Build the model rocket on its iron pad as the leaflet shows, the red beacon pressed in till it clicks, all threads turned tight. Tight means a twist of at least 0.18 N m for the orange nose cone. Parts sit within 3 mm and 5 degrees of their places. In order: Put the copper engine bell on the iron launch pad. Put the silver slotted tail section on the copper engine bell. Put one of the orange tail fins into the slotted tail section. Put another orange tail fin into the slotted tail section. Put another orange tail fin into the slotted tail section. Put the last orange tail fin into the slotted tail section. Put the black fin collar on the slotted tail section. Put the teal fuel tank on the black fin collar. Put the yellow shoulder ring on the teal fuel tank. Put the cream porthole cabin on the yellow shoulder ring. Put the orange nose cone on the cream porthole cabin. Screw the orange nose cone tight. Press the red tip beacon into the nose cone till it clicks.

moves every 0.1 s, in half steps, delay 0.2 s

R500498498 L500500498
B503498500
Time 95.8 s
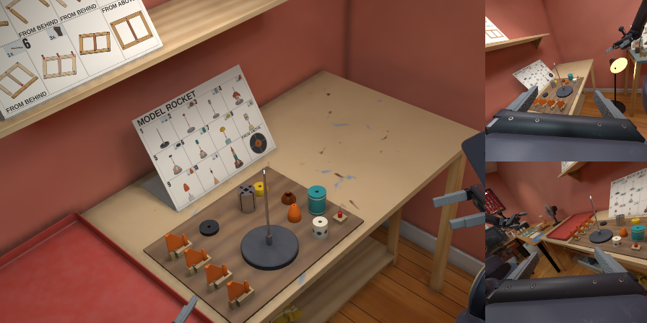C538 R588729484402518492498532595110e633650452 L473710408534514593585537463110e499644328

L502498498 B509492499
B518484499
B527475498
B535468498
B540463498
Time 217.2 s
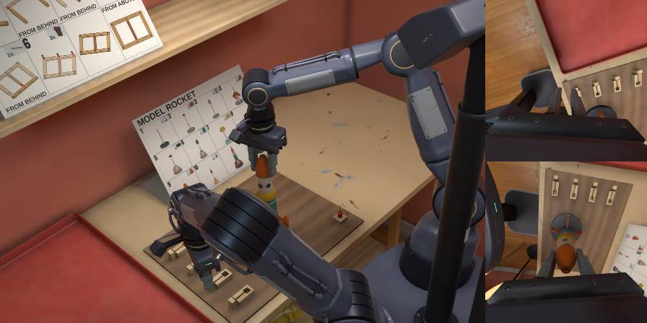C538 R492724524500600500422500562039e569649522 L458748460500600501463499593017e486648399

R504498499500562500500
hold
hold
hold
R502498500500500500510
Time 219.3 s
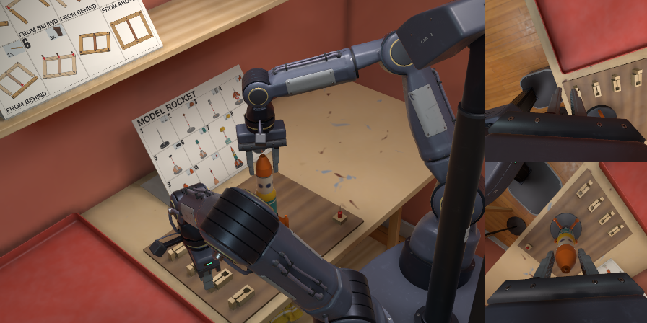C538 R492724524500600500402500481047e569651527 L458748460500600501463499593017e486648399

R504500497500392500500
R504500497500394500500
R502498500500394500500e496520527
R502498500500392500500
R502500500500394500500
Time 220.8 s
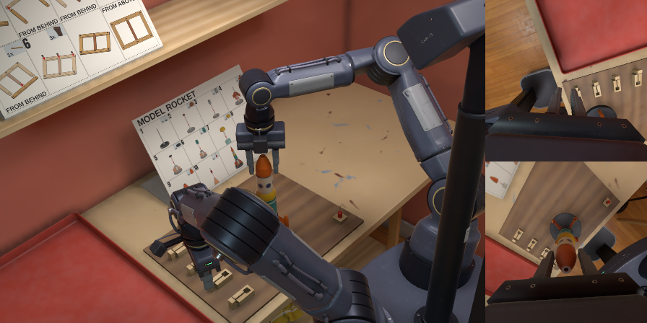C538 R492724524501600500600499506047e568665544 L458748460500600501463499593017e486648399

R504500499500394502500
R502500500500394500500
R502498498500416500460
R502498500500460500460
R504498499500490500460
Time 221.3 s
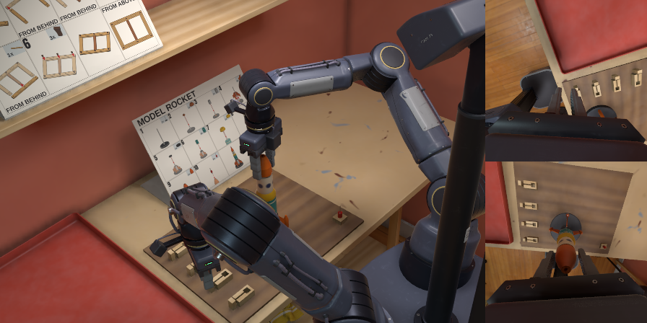C538 R492724524500600500550500586047e566672549 L458748460500600501463499593017e486648399

hold
hold
R502500500500500500460
Re497508505
hold
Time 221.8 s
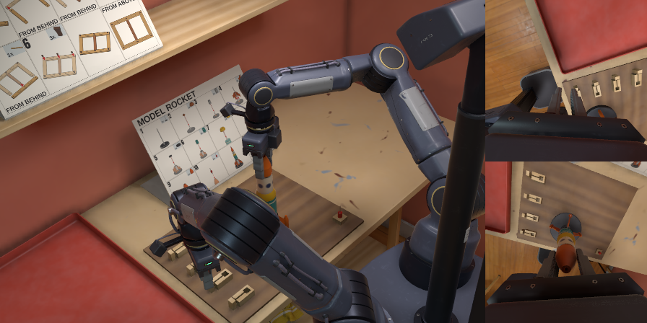C538 R492724524500600500541500591039e566673550 L458748460500600501463499593017e486648399

hold
hold
R502500500500546502500
R502500500500590502500
R502500500500604500500e506478485
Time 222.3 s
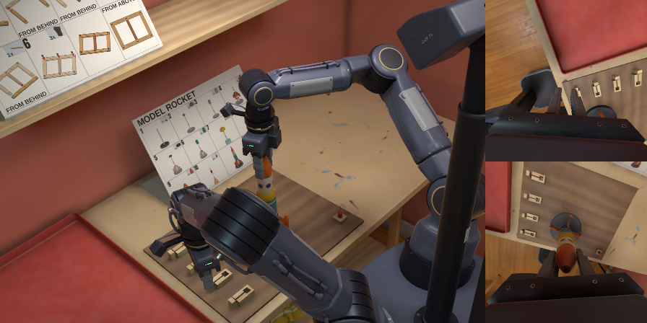C538 R492724524500600500545500589039e565673550 L458748460500600501463499593017e486648399

R502500500500608500500
R502500500500606500500
R502500500500608500500e504480483
R502500500500606500500
R502500500500606500500
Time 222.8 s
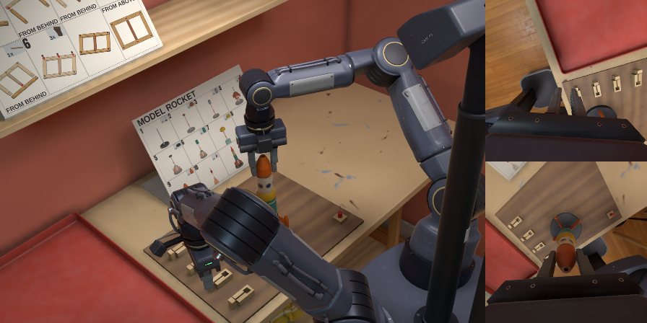C538 R492724524500600500599500511039e567667546 L458748460500600501463499593017e486648399

R502500500502608500500
R502500500502606500500e502482484
R502500500500604500500
R502500500500606500500
R504500499500606500500
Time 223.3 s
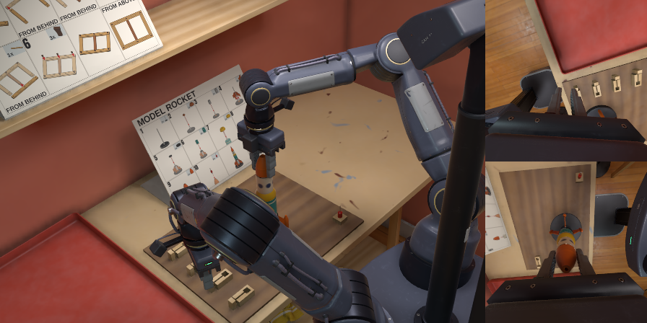C538 R492724524501600500563500423039e568661540 L458748460500600501463499593017e486648399

R504500499500606500500
R504500499500606500500e501486482
R504500499500606500500
R504500499500606500500
R504500499500608500500
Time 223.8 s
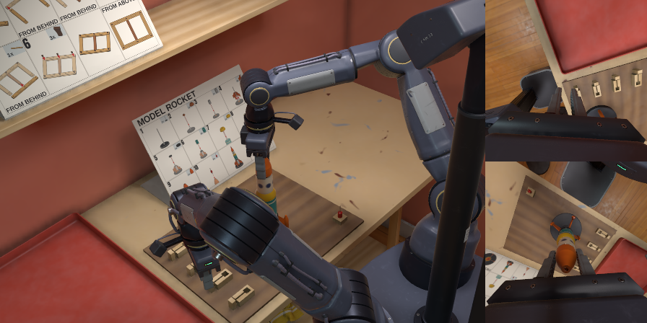C538 R492724524500600499470500405039e569656535 L458748460500600501463499593017e485648399

R504500499500608500500
R504500499500606500500e499490482
R504500499500606500500
R504500499500606500500
R504500499500608500500
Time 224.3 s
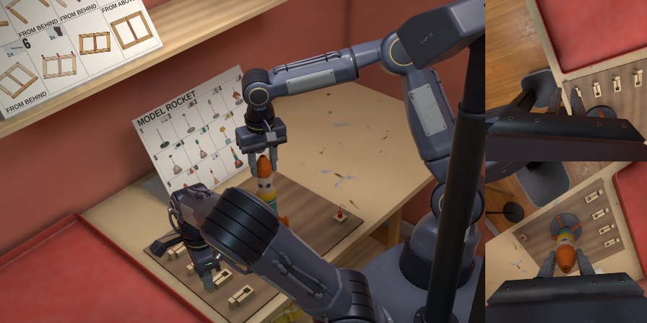C538 R492724524500600499403500474039e569652528 L458748460500600501463499593017e486648399

R502500498500606500500
R502500498500606500500e495492481
R502500500500606500500
R502500500500608500500
R502500500500602500500
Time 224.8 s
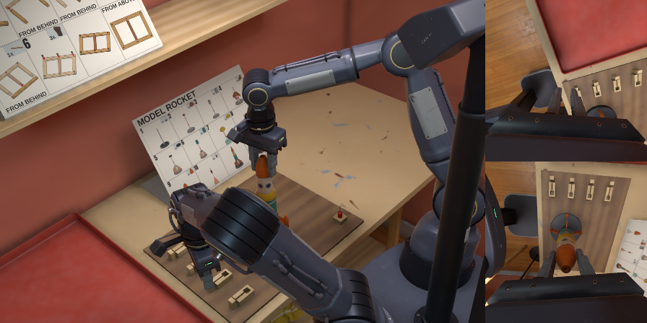C538 R492724524500600500427500568039e569649522 L458748460500600501463499593017e486648399

R502500500500578500500
R502500500500552500500
R502500500500540500500e493496481
R502500498500538500500e487490453
R502500498500538500500e478486422
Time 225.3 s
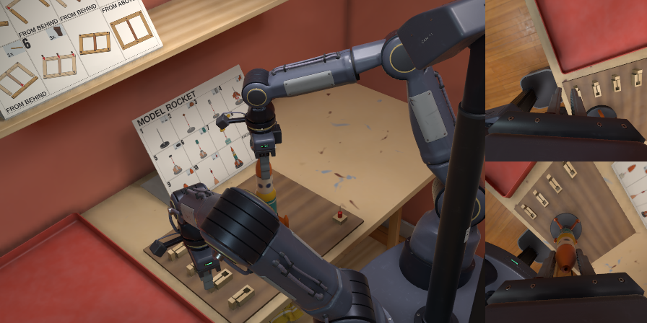C538 R492724524500600500491500600039e568647517 L458748460500600501463499593017e486648399

R502500500500530500500e479488426
hold
R502498500
hold
hold
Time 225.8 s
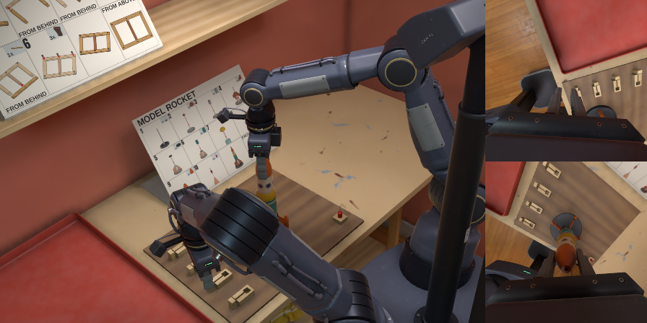C538 R492724524500600500515500599039e565644503 L458748460500600501463499593017e485648399

R502498500502500500510
R502498500502500500508
hold
R502500500500500500500
R504500499500476500500
R504498499500432500500
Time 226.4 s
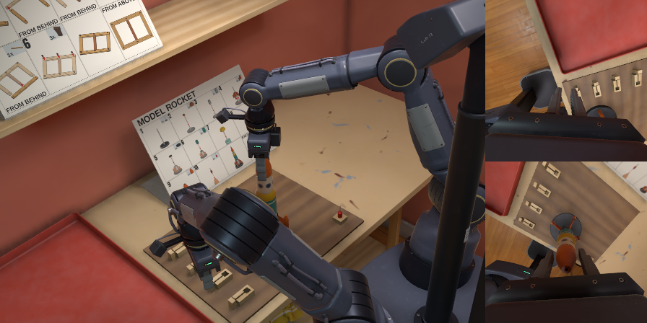C538 R492724524500600500515500599047e565644503 L458748460500600501463499593017e485648399

R504498499500400500500
R502500502500392500500
R502500502500390500500
R502498500500390500500
R504498499500392500500
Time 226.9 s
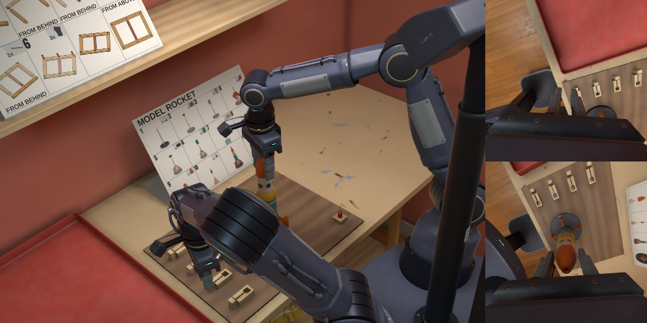C538 R492724524500600500444500583047e566644508 L458748460500600501463499593017e486648399

R504498499500390500500
R502498500498388500500
R502500500498390500500
R504500499500392500500
R504500499500388500500
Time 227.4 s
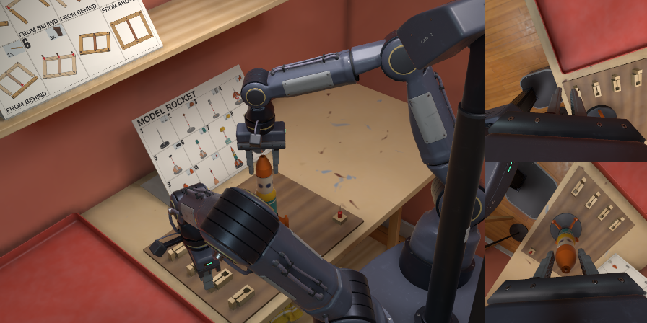C538 R492724524500600500400500494047e568646515 L458748460500600501463499593017e486648399

R502498500500392500500
R502498500500390500500
R502498500500390500500
R504500499500388500500
R504500499500390500500
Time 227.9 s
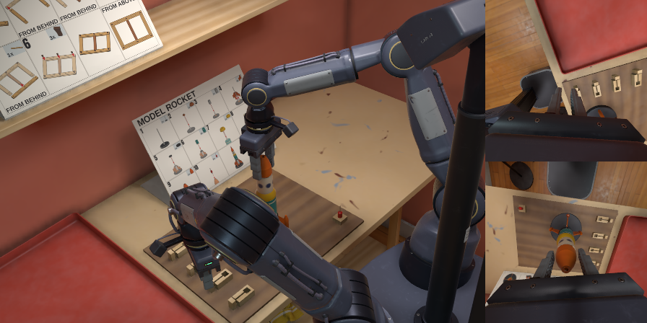C538 R492724524500600499454500411047e569648521 L458748460500600501463499593017e486648399

R502500500500392500500
R502498500500390500500e500516528
R504498499500390500500
R504500499500390500500
R502500498500390500500
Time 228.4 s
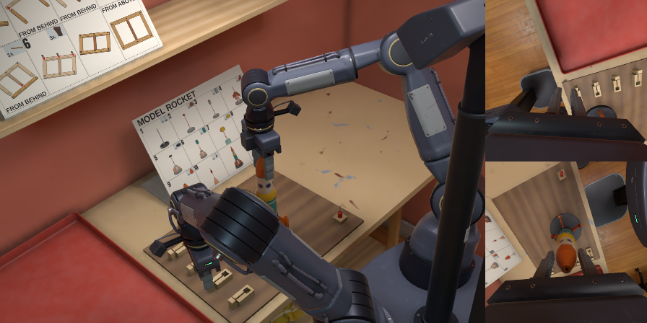C538 R492724524501600500553499415047e569651527 L458748460500600501463499593017e486648399

R502500500500392500500
R502498500500388502500
R504498499500390500500
R504498499500390500500
R502500500500388500500
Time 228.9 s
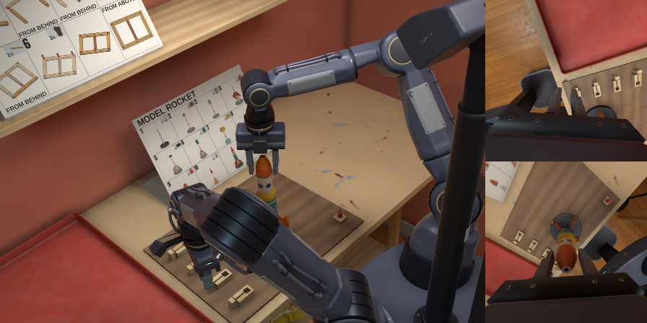C538 R492724524500600500600500502047e569655533 L458748460500600501463499593017e486648399

R502500500500392500500e496524527
R502500500500416500460
R502498500500458500460
R504498499500488500460
hold
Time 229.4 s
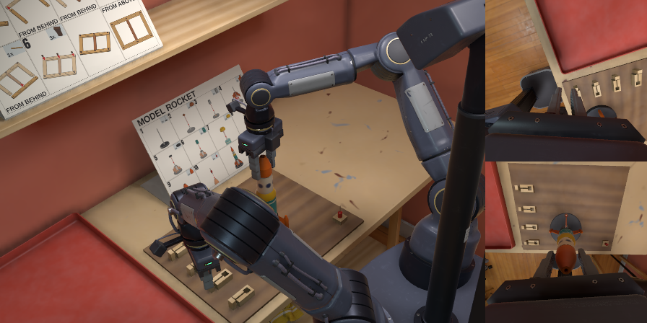C538 R492724524500600500561499579047e569660540 L458748460500600501463499593017e486648399

hold
R502498500500500500490
R502498500500500500490
R502498500500500500490
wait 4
R502498500500546502500
R502498500500590502500
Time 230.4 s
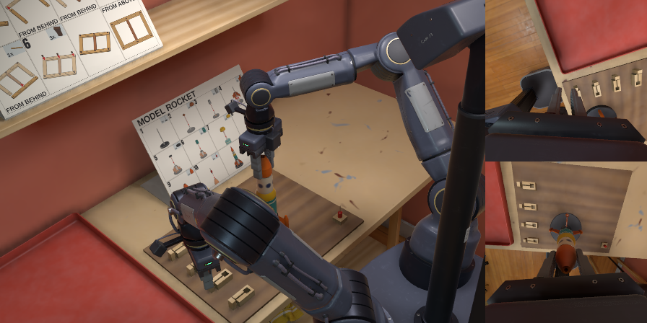C538 R492724524500600500559500580039e569660540 L458748460500600501463499593017e486648399

R502498500500606500500
R502498500500604500500
R502498500500606500500
R502498500500608500500
R502498500500608500500
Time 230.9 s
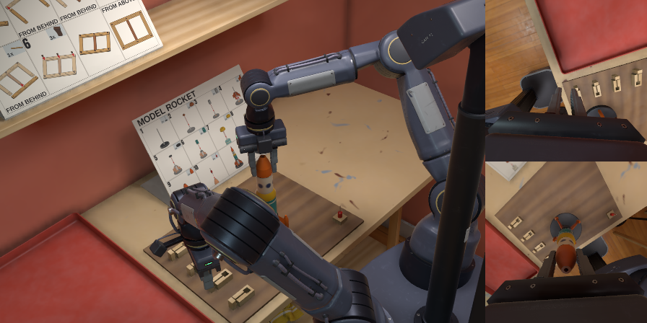C538 R492724524500600500599500512039e569657535 L458748460500600501463499593017e486648399

R502498500500604500500
R502498500500606500500
R502498500500608500500e497490482
R502498500500608500500
R502498500500608500500
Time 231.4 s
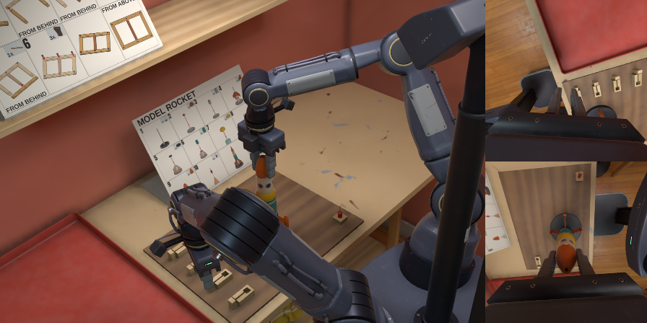C538 R492724524500600500563500423038e569652529 L458748460500600501463499593017e486648399

R502498500500606500500
R502498500500608500500
R502498500500606500500
R502498500500606500500
R502498500500608500500
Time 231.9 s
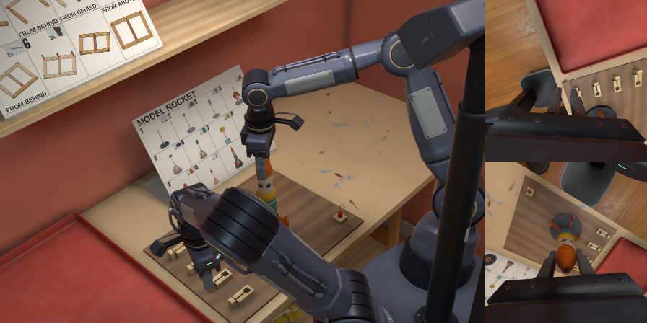C538 R492724524500600500469500405038e569649523 L458748460500600501463499593017e486648399

R502498500500606500500
R502498500500608500500
R502498500500608500500
R502498500500608500500
R502498500500604500500
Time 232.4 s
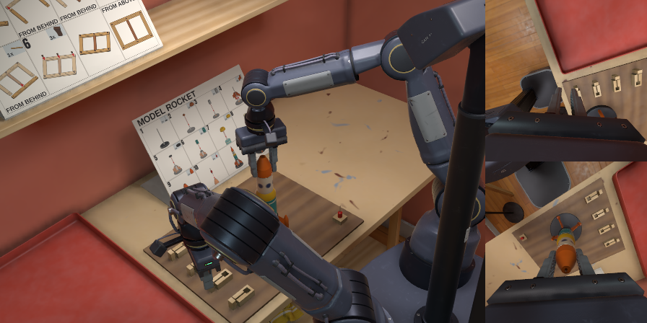C538 R492725524500600500403500476038e568647517 L458748460500600501463499593017e486648399

R504498499500604500500e495496482
R504498499500608500500
R504498499500608500500
R504498499500606500500
R502498500500608500500
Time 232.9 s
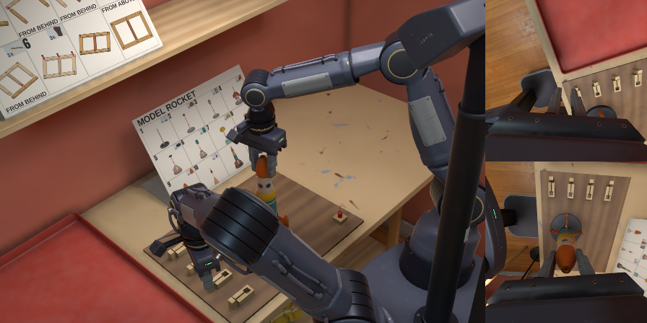C538 R492725524500600500427500568038e567645511 L458748460500600501463499593017e486648399

R502498500500602500500
R504498499500582500500
R504498499500558500500e490500473
R504500499500550500500e480502450
R504500499500546498500e466506420
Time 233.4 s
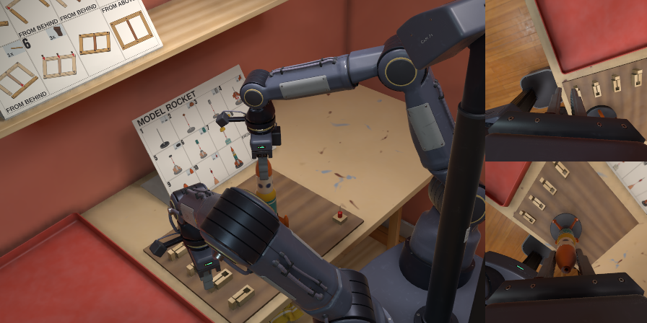C538 R492725524500600500506500600038e565644504 L458748460500600501463499593017e486648399

R504498499500536500500e464510420
R502498500502518500500
hold
hold
hold
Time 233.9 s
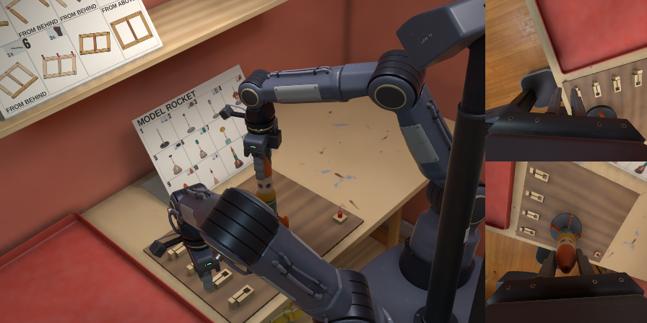C538 R492725524500600500536500593038e559645489 L458748460500600501463499593017e486648399

R504498499500498500510
R504498499500498500509
hold
hold
hold
hold
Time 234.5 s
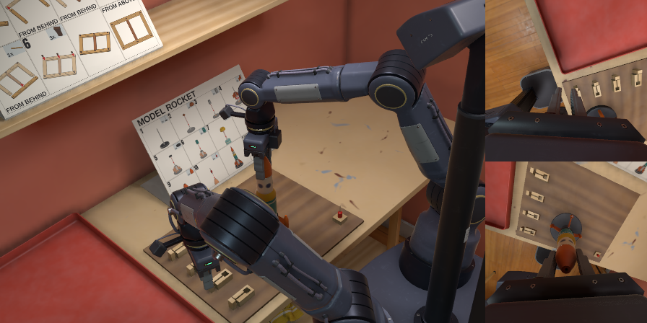C538 R492725524500600500535500594044e559645489 L458748460500600501463499593017e486648399

R502500500500476500500e495502493
R502500500500434500500
R502498500500406500500
R504498501500394500500
R504498501500392502500
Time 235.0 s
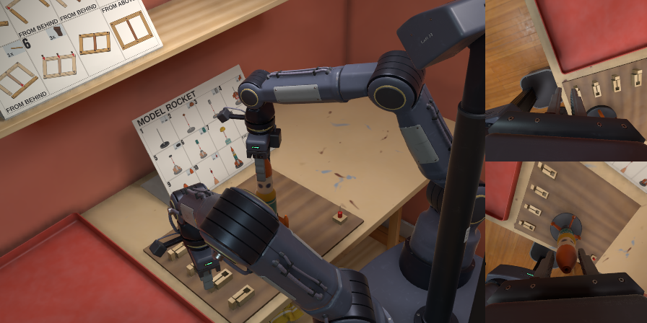C538 R492725524500600500513500599047e559645489 L458748460500600501463499593017e485648399

R502498500500392502500e510498527
R502498500500394500500
R504498499500394500500
R504498499500394500500
R504498499500392500500
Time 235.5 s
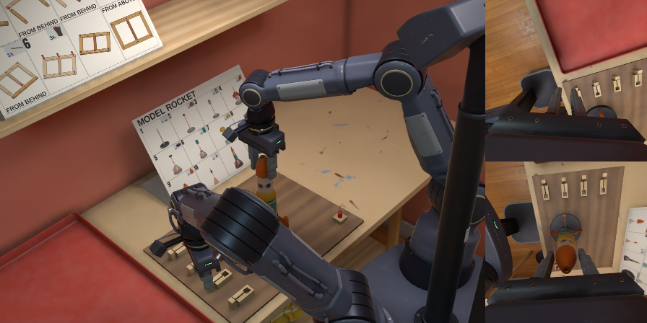C538 R492725524500600500424500565047e563644497 L458748460500600501463499593017e486648399

R502500500500394500500
R502500500500394500500
R502498500500394500500
R504498499500394500500
R504498499500392500500
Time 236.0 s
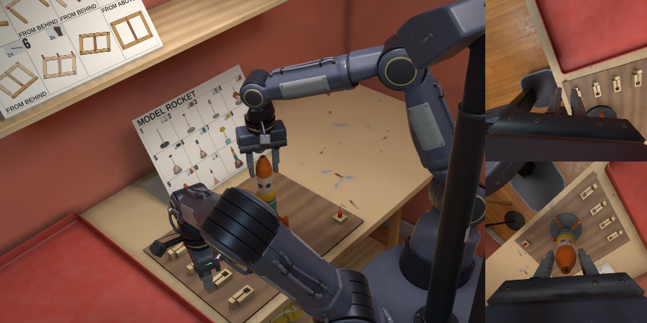C538 R492725524500600500404500471047e565644505 L458748460500600501463499593017e486648399

R502500500500392500500
R502498502500392500500
R502498502500394500500
R504498499500394500500
R504500497500392500500
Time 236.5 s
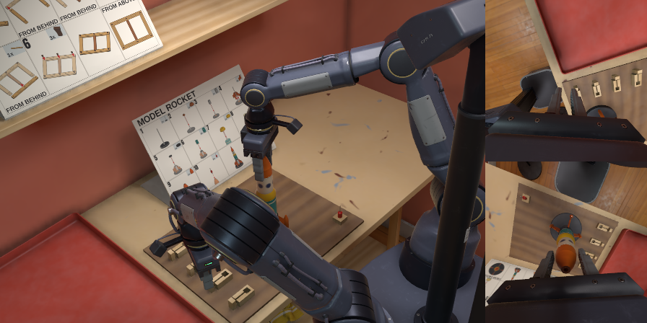C538 R492725524500600500473500404047e567646512 L458748460500600501463499593017e486648399

R504500499500392500500
R502500500500394500500
R502498500500394500500
R502498500500394500500
R504498499500394500500
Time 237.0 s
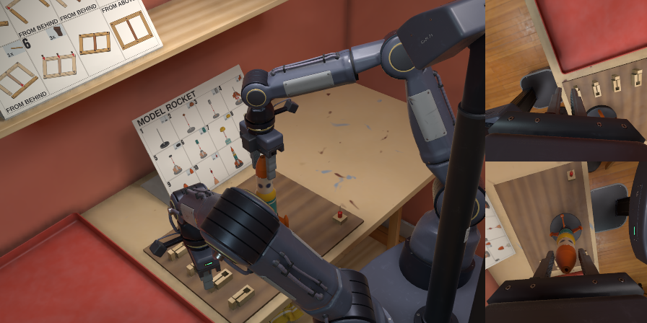C538 R492725524500600500567500426047e568648519 L458748460500600501463499593017e486648399

R504500499500394500500
R502500500500392500500
R502500500500394500500
R504498499500392500500
R504498499500394500500
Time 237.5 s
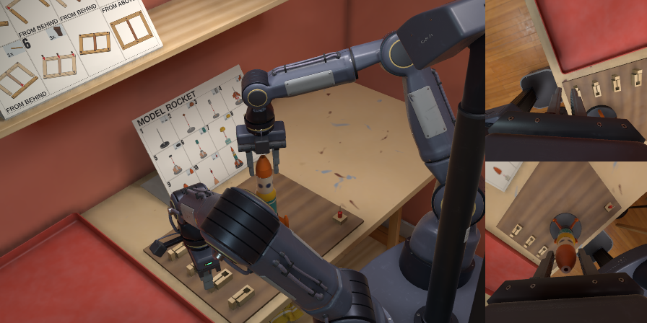C538 R492725524501600500599499516047e569650525 L458748460500600501463499593017e486648399

R502498500500416502492
R502500500500460502500
hold
R502498500500500500492
hold
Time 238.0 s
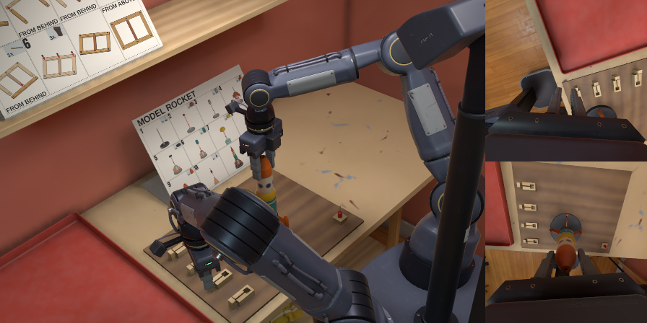C538 R492725524500600501560500580045e570653530 L458748460500600501463499593017e486648399

R502498500500502500492
hold
hold
R502498500500544500500
R502498500500590500500
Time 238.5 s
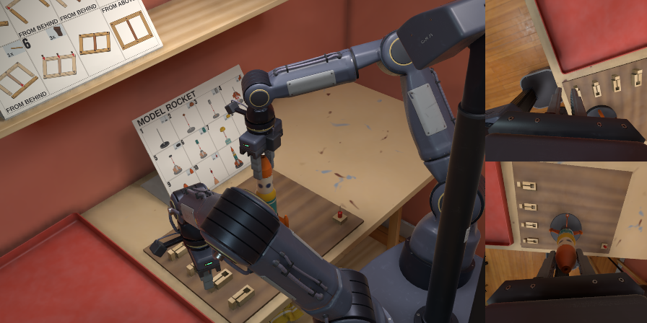C538 R492725524500600501559500581039e569653530 L458748460500600501463499593017e486648399

R502498500500606500500
R502498500500608500500
R502498500500606500500
R502498500500608500500
R502498500500608500500
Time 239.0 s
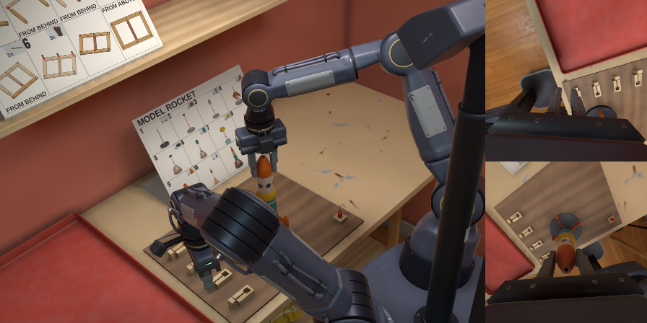C538 R492725524500600500598500521039e569651526 L458748460500600501463499593017e486648399

R502498500500606500500
R502498500502606500500
R502498500502608500500
R502498500500608500500
R502498500500606502500
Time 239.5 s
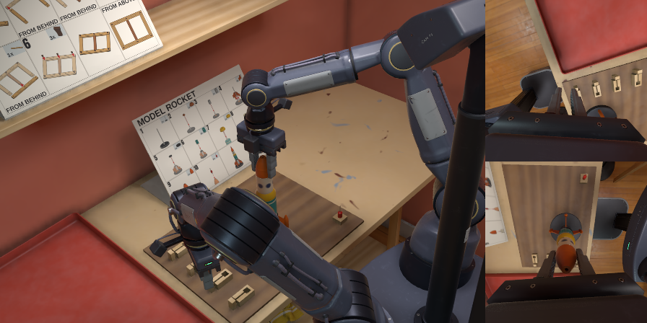C538 R492725524501600500570499428039e568648520 L458748460500600501463499593017e486648399

R502498500500608502500
R502498500500610500500
R502498500500608500500
R502498500500608500500
R502498500500606500500
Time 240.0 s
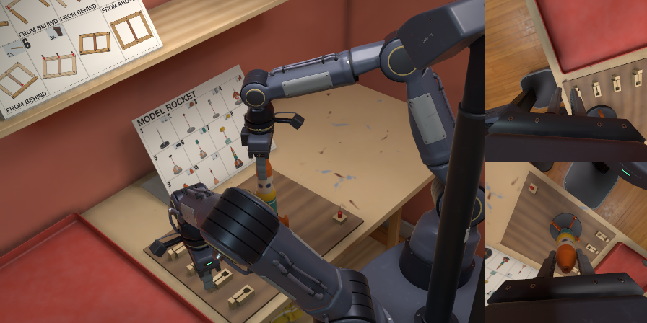C538 R492725524500600500476500403039e567646513 L458748460500600501463499593017e486648399

R502498500500608500500
R502498500500606500500
R502498500502608500500
R504498499502608500500
R504498499500608500500
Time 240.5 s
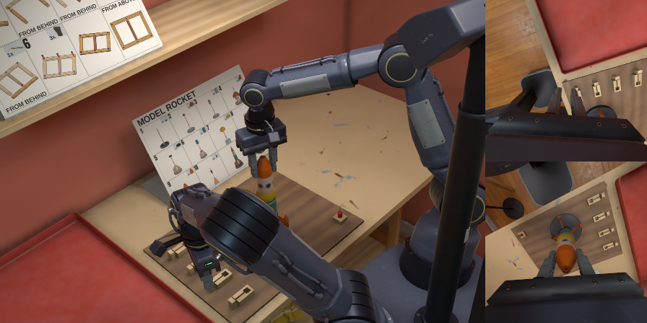C538 R492725524500600499405500468039e566645507 L458748460500600501463499593017e486648399

R502498500500608500500
R504498499500610500500
R504498499500610500500
R504498499500608500500
R504498499502590500492
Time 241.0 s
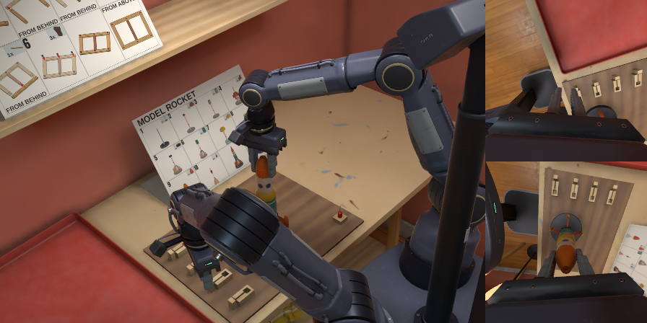C538 R492725524500600500422500562038e563644499 L458748460500600501463499593017e486648399

R504498499502568500500
R504498499500548500500
R504500499500534500500
R504500499500518500500
hold
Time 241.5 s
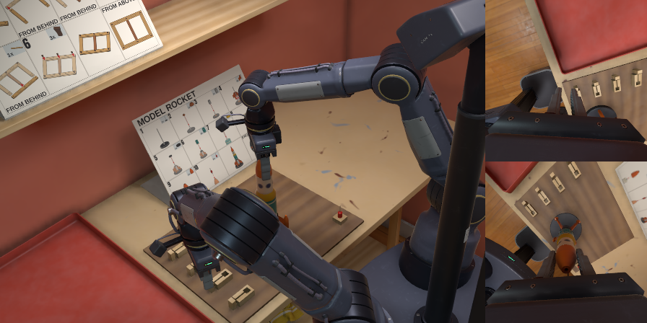C538 R492725524500600500483500599040e561644493 L458748460500600501463499593017e486648399

hold
R502500500500536500500
R502500500500566500500
R502498500500550502500
hold
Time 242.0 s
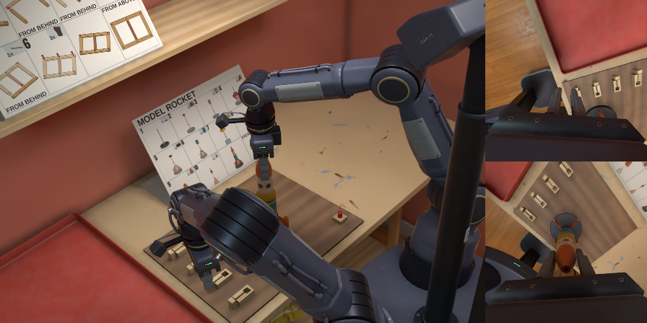C538 R492725524500600500500500600040e560645492 L458748460500600501463499593017e486648399

R504498499500502500500
hold
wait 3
R504498499500502500515
hold
hold
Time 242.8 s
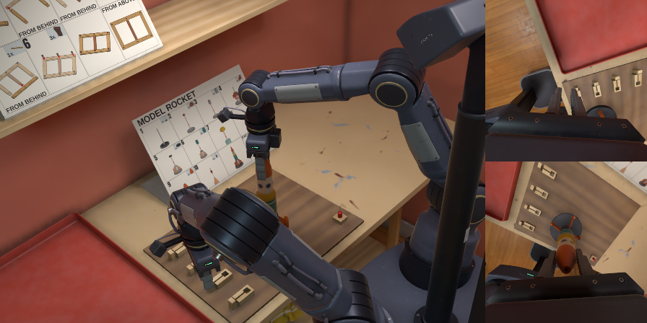C538 R492725524500600500522500598038e560645490 L458748460500600501463499593017e486648399

hold
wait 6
R504500499
hold
hold
hold
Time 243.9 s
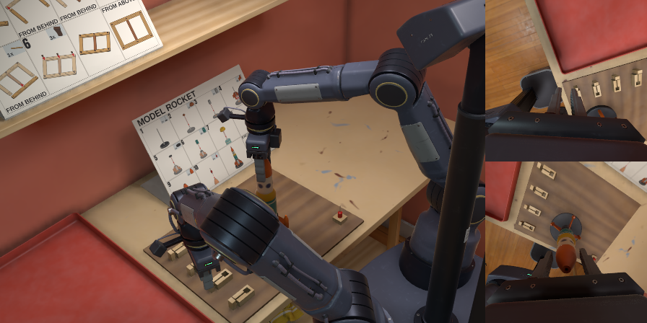C538 R492725524500600500523500597053e560645490 L458748460500600501463499593017e486648399

R504464501
R507432503500498502500
R519428517501492510500
R534444535505488518500
R546468550504484526500
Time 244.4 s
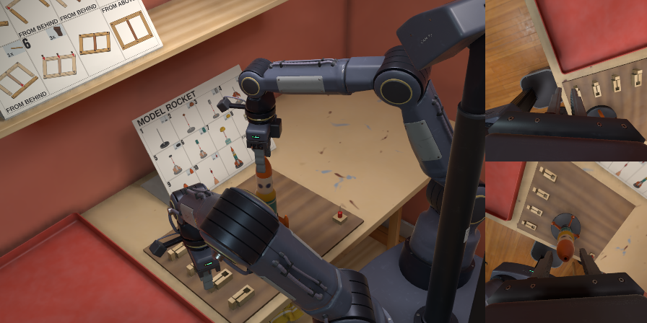C538 R493716525498600500522500598053e562644490 L458748460500600501463499593017e486648399

R553486557504480530500
R555498559503478532500
R555500555503478532500
R558502550501478532500
R561504543499478533500
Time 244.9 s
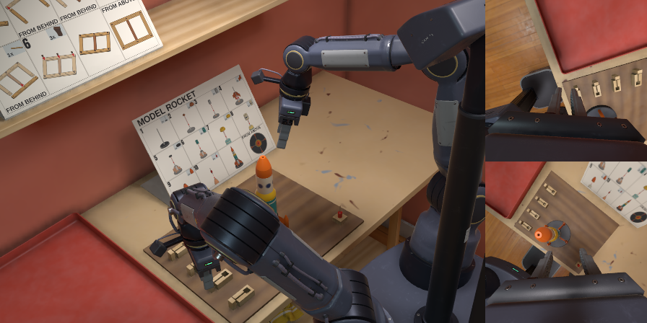C538 R505710539473596501504500600053e584637498 L458748460500600501463499593017e486648399

R562508537498480531500
R568512532497480531500
R568518524495478531500
R572522520495478531500
R575526513493478531500
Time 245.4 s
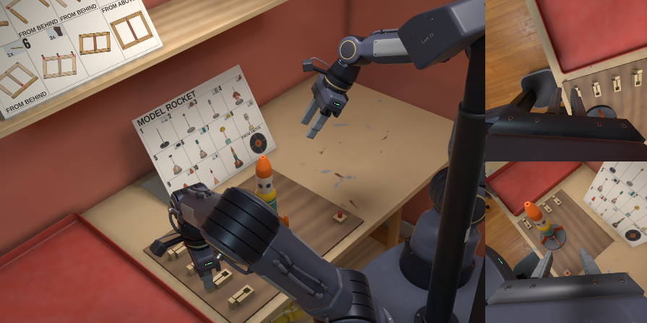C538 R520712549449586493487500599053e609639507 L458748460500600501463499593017e485648399

R576528507492478529500
R580530504490478530500
R579530502490478530500
R569526502492480527500
R559522501493484521500e430506543
